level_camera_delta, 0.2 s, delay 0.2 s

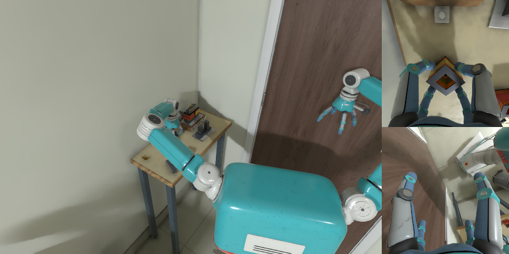R 643 679 876, 0 100 0, -97 0 22, 126, tips 0 -73 123, 72 0 123, 0 72 123, -72 0 123. L -108 952 1101, 0 100 0, 98 0 18, 52, tips 0 32 124, 33 0 123, 0 -33 123, -33 0 123. Base. Camera 986, 0 63 78, 100 0 0

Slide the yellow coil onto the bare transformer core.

R500500500 L500499500500500500478t500496499i494500499m500504499r502500500 B500500500
